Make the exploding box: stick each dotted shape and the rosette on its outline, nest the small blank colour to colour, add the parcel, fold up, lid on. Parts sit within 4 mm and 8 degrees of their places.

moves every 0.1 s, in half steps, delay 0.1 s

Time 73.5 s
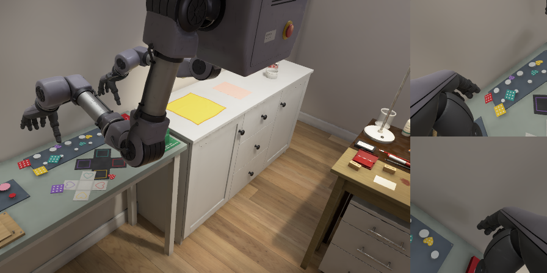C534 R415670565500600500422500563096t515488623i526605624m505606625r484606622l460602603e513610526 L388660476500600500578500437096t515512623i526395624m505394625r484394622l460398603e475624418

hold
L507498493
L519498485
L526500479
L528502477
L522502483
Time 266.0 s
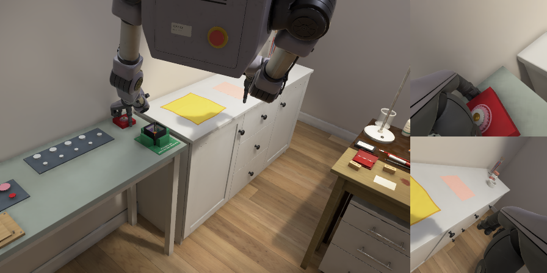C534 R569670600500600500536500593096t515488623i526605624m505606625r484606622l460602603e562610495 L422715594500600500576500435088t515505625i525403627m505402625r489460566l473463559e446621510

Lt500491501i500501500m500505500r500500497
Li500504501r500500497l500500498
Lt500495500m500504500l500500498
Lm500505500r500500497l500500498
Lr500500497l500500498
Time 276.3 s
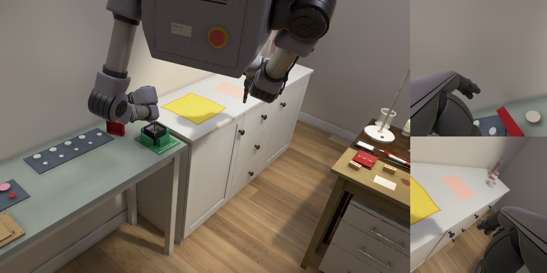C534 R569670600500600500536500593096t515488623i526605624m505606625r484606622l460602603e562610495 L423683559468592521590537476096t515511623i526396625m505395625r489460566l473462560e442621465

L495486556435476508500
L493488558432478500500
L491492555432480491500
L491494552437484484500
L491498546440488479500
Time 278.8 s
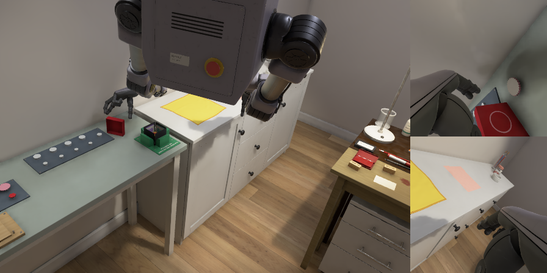C534 R569688600500600500536500593096t515488623i526605624m505606625r484606622l460602603e562627495 L420697577484571431597500477096t515511623i526395625m505395625r489460566l473462560e456631530

hold
hold
L498514489
L494526478
L493536471
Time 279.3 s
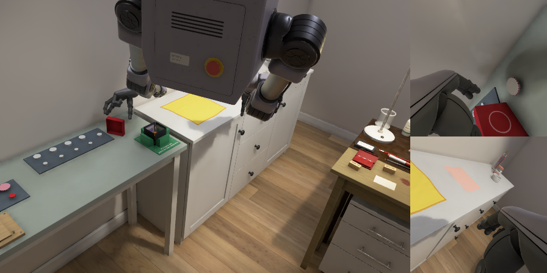C534 R569688600500600500536500593096t515488623i526605624m505606625r484606622l460602603e562627495 L420699576484571431597500477096t515511623i526395625m505395625r489460566l473462560e456631529

L494538473500498500500
L495532477
L495524480
L496512487
hold
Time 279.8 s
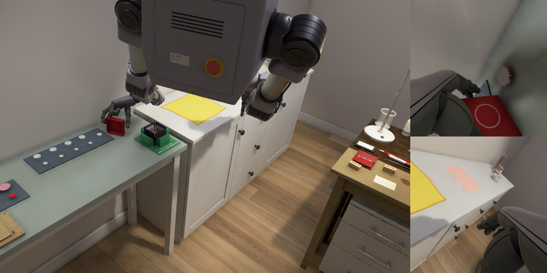C534 R569688600500600500536500593096t515488623i526605624m505606625r484606622l460602603e562627495 L419706570484571431598500478096t515511623i526395625m505395625r489460566l473462560e455632526

hold
Lt500494501i500502500m500502500
Lt500491501i500505501m500505500
Li499506500m500505500
Lt500494500i499506500m500505500
Lt500495500i500504500m500505500
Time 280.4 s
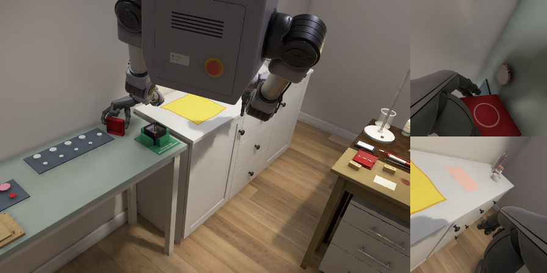C534 R569688600500600500536500593096t515488623i526605624m505606625r484606622l460602603e562627495 L419707570484571431598500478089t515503624i525400626m505399625r489460566l473462560e455633526

Lt500494500i500505500m500505500
Lt500493500i499505500m500505500
Lt500493500i500505500m500505500
Lt500499500i500499500m500501500
Lt500494500i500503500m500502500r500500499l500500499
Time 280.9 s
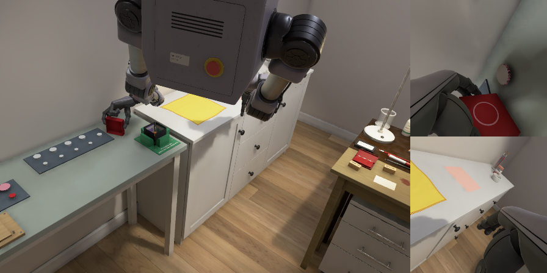C534 R569688600500600500536500593096t515488623i526605624m505606625r484606622l460602603e562627495 L419707570484571431598500478077t515498624i525406625m505405625r489460566l473462560e455633526

Lt501489501i500505501m500504500r500500497l500500497
Lt501487501i499507501m500505500
Lt501487501i499507501m500506500r500500497
Lr500500497l500500498
Li499508501l500500498
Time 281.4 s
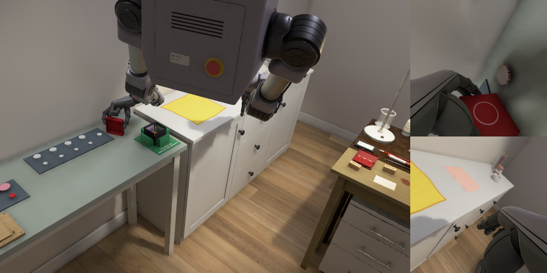C534 R569688600500600500536500593096t515488623i526605624m505606625r484606622l460602603e562627495 L419707570484571431598500478076t515496624i525406625m505405625r489460563l473462557e455633526

Lr500500497l500500498
Lr500500497l500500498
hold
L500496500r500499497l500499498
L500490500
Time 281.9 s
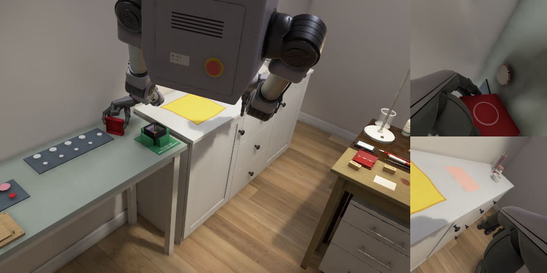C534 R569688600500600500536500593096t515488623i526605624m505606625r484606622l460602603e562627495 L419706570484571431598500478076t515497625i525406626m505406625r489460559l473462554e455633526

L500484500
L500482500499500499500r500499499l500499498
L501484499496502493500
L503490494492504485500
L505492487487508471500
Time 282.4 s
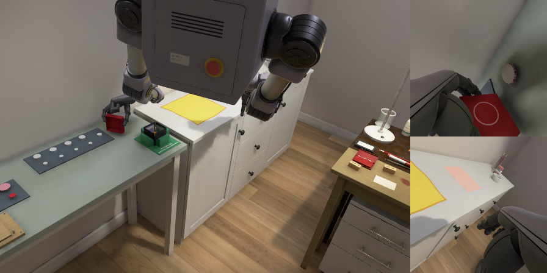C534 R569688600500600500536500593096t515488623i526605624m505606625r484606622l460602603e562627495 L419703570486570430597497477076t515497625i525406626m505406625r488458556l472461551e453634523

L508488482482512457500
L508484476480516445500
L511486476480518440500
L512488475484520438500
L514488474487522436500
